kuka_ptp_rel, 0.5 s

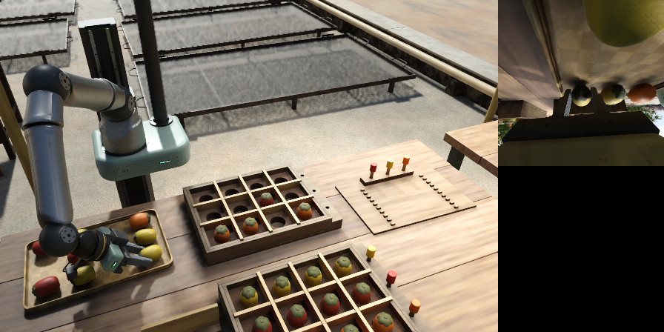R joints 30 52 18 84 26 71 48, 578 -29 29, -15 69 -71, -98 -21 0, 36. Torso joints 468. Base. Camera 1307 -20 802, -75 29 -59, 37 93 -1

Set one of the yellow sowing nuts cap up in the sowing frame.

PTP_REL {A1 -1.02, A2 -3.66, A3 -0.61, A4 1.26, A5 -0.56, A6 0.05, A7 2.11}
GRIP(30.3)
